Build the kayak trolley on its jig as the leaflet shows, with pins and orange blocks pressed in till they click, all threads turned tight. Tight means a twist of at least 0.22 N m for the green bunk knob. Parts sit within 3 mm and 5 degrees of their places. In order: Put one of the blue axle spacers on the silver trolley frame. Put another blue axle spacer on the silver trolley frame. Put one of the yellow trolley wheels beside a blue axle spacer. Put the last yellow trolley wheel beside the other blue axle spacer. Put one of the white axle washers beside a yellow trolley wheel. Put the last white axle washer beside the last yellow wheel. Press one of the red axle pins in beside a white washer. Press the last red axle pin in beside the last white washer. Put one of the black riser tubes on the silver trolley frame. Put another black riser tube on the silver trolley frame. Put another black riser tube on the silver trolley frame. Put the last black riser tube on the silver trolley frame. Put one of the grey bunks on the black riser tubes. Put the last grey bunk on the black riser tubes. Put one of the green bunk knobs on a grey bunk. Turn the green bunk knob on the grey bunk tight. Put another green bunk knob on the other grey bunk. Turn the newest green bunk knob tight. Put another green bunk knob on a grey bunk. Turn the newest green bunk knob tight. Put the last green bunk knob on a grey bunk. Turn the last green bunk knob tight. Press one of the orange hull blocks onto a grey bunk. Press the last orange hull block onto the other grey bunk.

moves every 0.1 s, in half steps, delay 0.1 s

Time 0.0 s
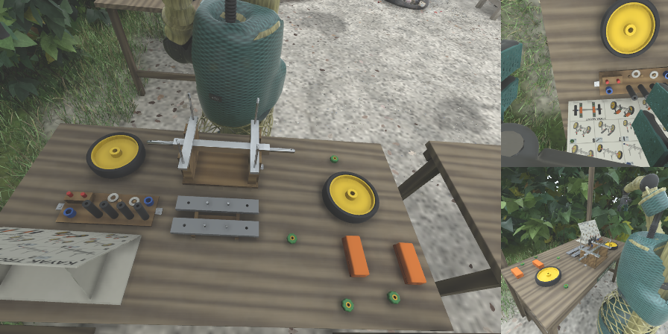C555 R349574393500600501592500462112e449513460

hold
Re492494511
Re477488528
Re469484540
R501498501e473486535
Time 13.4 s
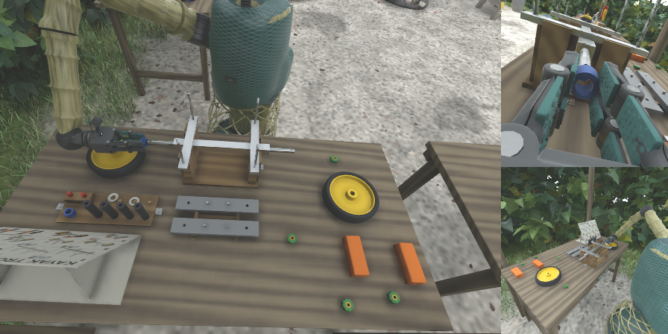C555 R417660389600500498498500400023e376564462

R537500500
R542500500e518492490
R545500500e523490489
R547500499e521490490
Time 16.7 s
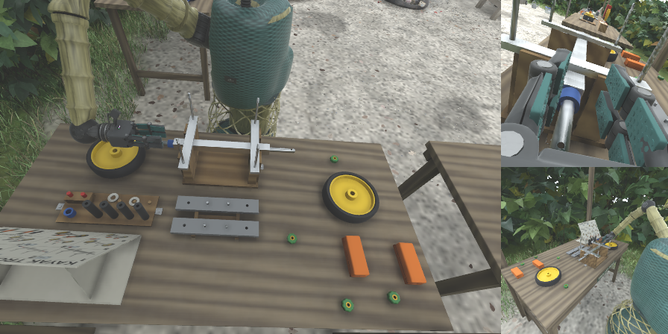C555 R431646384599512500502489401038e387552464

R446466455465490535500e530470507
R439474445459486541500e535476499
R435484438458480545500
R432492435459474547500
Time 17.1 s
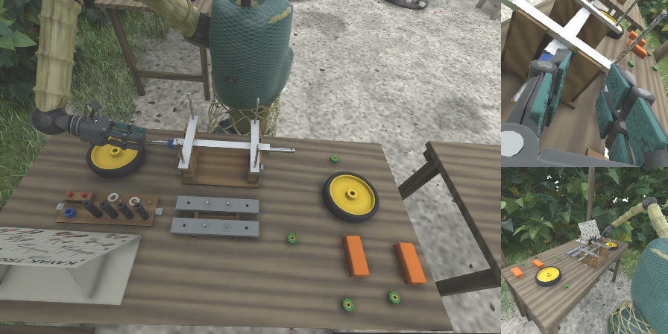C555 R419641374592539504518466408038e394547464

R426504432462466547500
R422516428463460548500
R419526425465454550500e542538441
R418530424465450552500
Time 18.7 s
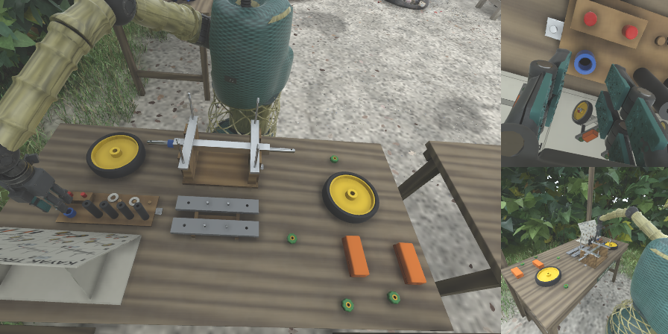C555 R369666330500600500600500498038e413569436

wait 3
R500500500
hold
hold
R500504500
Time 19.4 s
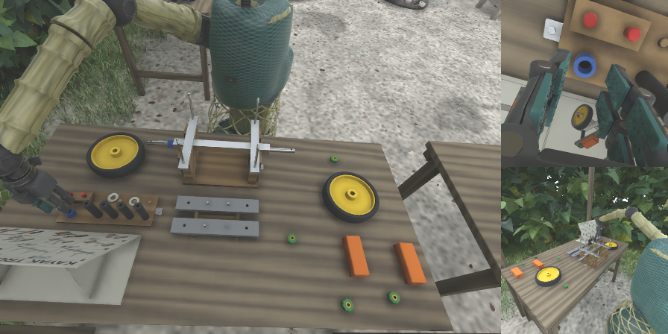C555 R369666330499600500600501498038e413569436

R500512500
R500522500
R500530500
R500534500503500500500
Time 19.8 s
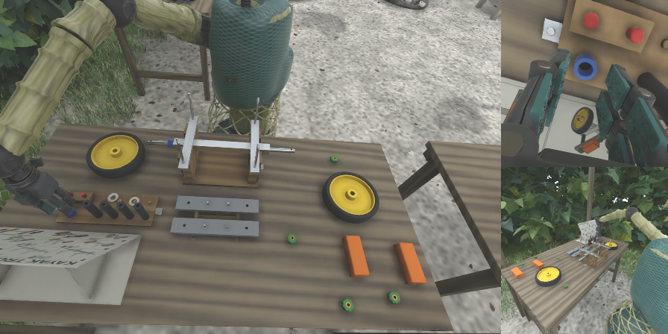C555 R369670330499600500600501498038e412571435

R500534500
R501530499500500500500
R501524501
R501516501
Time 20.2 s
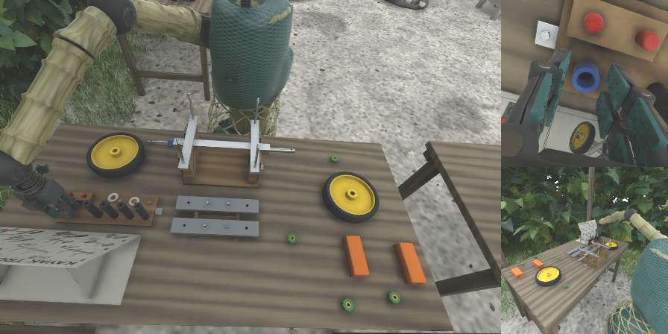C555 R369677330500600501600500498038e412575433

R500510500
R500504500
hold
R501498501500500500475
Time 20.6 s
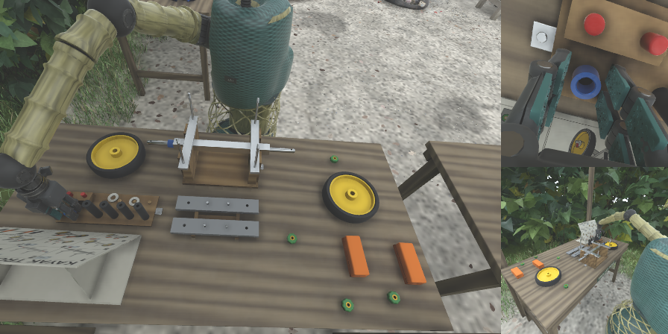C555 R369679330500600501600500498038e411575433

hold
hold
R500500500
hold
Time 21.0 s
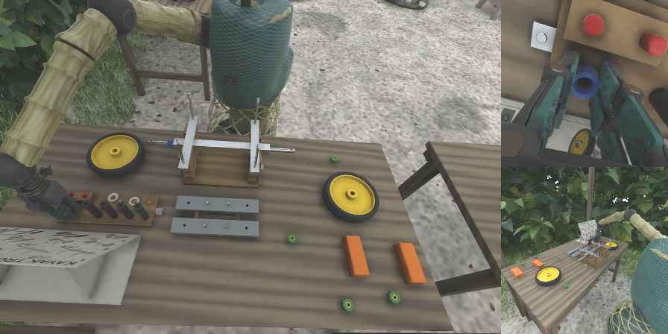C555 R369679330500600501600500498023e411575433

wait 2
R500492500
R500482500
R501466501
R501452504
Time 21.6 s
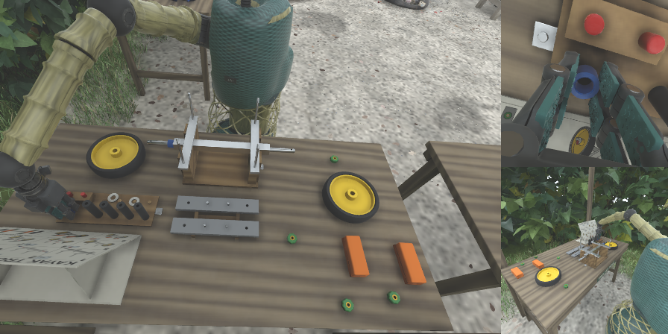C555 R369676330500600501600500498023e412573434

R499442516503500500500
R496440533508500500500
R493444558514500500500e514454525
R493446581520500500500
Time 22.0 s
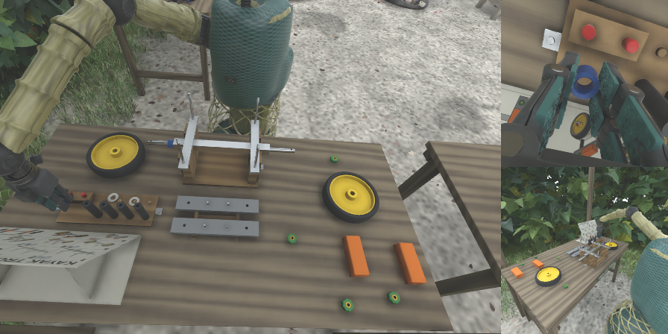C555 R368664335500600504600501498023e414565438

R490446603523500500500
R486450619528500500500
R485452629531500500500
R486452627531500500500
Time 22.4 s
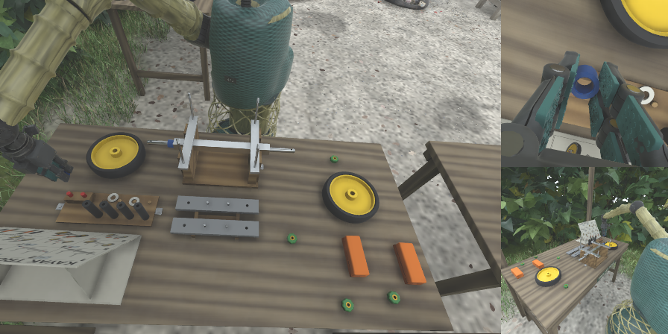C555 R366653359500598521600501498023e416551448

R485450629531500500500
R485450629531500500500
R486454622530500499500
R489460607527500499500
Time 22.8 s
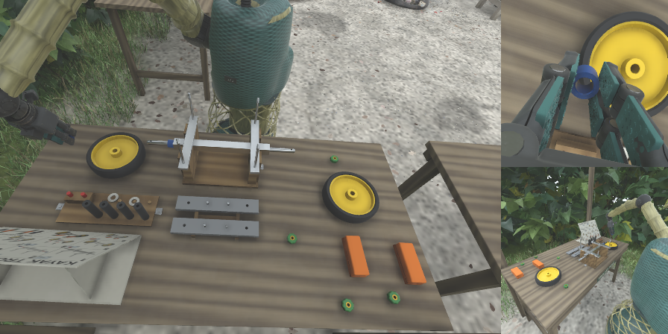C555 R363642389500590543600500499023e419539458

R492470576520500500500
R494482548513500501500
R497492523
R499498507503500500500
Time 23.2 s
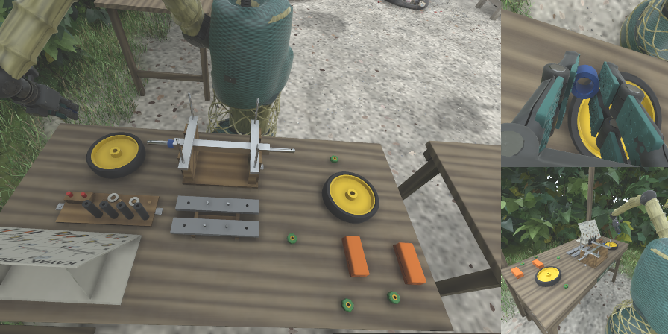C555 R362637401500585552600500499023e421535463

hold
hold
hold
B500500503
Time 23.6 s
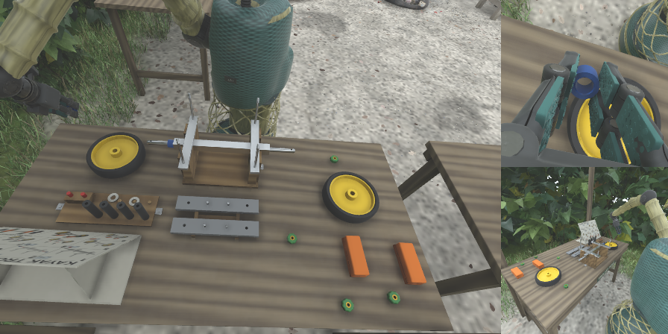C555 R362637401501585552600500499023e421536462

B500500509
B500500517
B500500524
R504500499 B500500530
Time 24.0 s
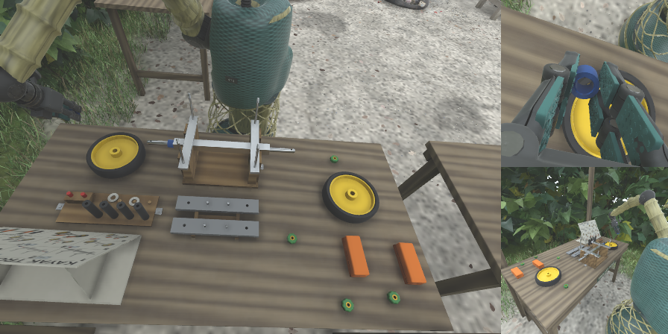C555 R368637395498585552600500503023e424536458

B500500536
B500500542
R501498499 B500500548
R503498497 B500500554
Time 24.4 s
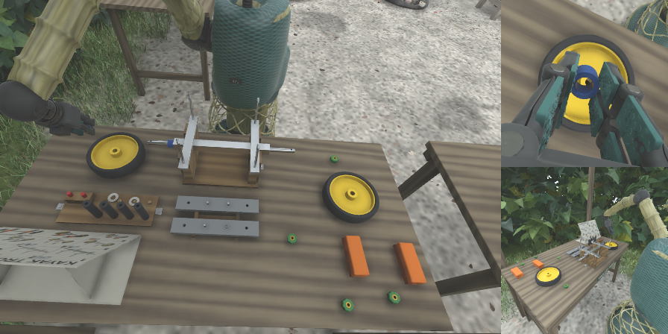C555 R391637376491585551598500518023e435536448

B500500558
B500500563
B500500568
B500500572
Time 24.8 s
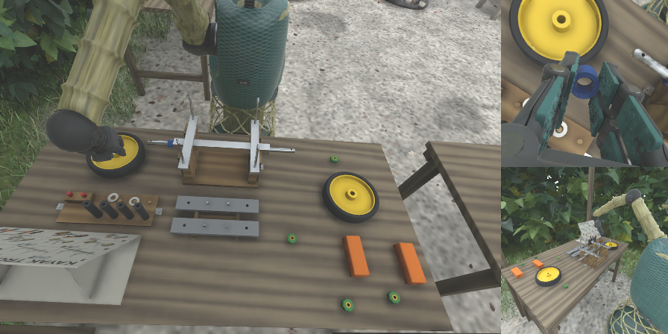C555 R420637358482585549594500534023e454536436

R503500500 B500500575
B500500578
B500500580
B500500582
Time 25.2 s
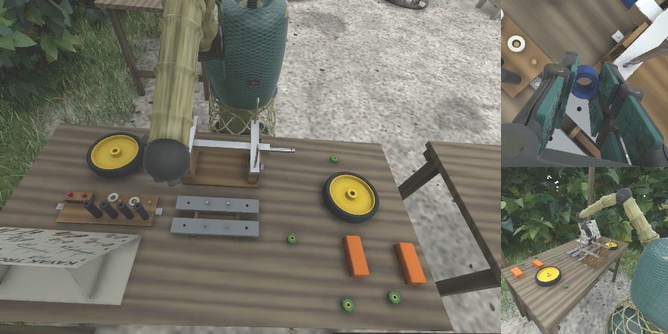C555 R465637342471585544583500555023e479536425

R501498501 B500500583
B500500584
B500500584
B499500584
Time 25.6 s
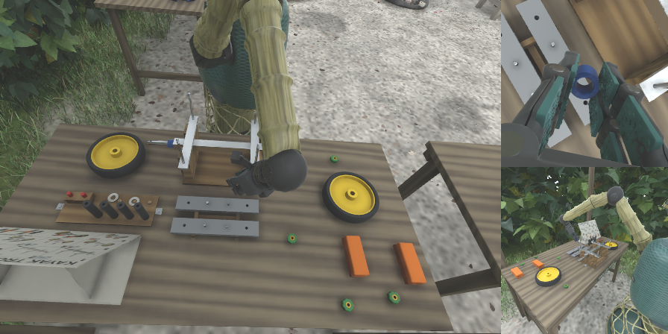C555 R523637337460585534564500577023e509536421

B499500583
B500500582
B500500579
B500500577
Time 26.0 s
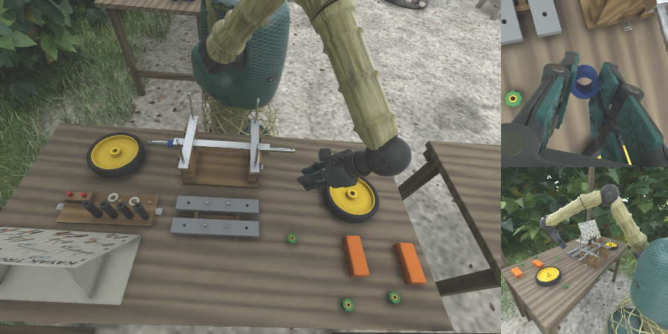C555 R572637347453585523544500590023e538536425

B500500574
B500500570
B500500566
R497500500 B500500562
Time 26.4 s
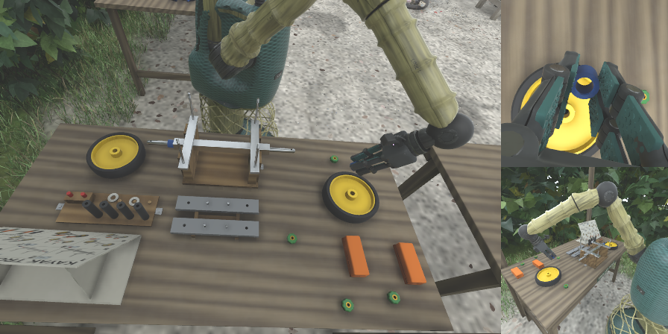C555 R610637364449585512524500597023e562536434

B500500557
B500500552
B500500546
B500500540
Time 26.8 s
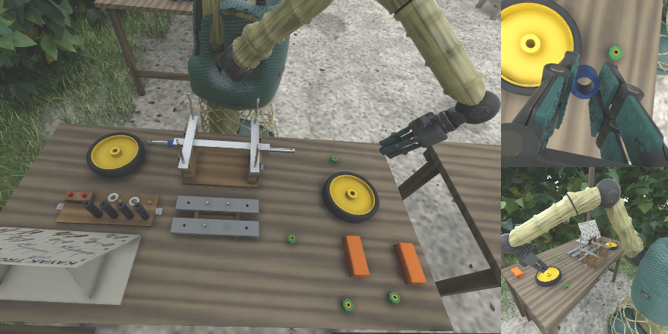C555 R633637379448585505510500599023e577536443

R499498499 B500500534
B500500528
R497500500 B500500521
R497500500 B500500514
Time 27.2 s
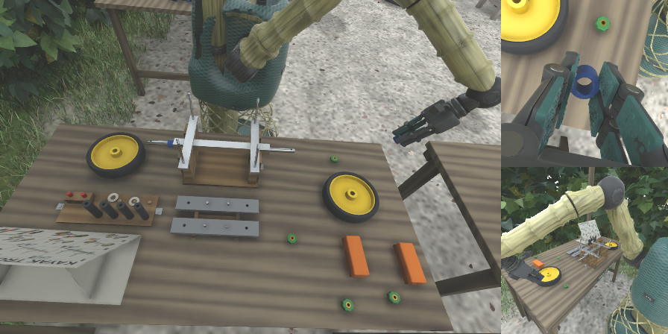C555 R646637391448585500501500600023e585536450

R497500497 B500500508
hold
hold
hold
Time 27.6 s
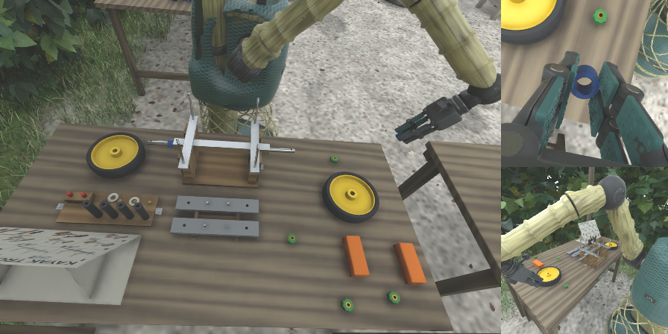C555 R648637392448585500500500600023e587536450

hold
R486504500500500506500
R469508497500500511500
R442518493500500523500
R414526490499500535500
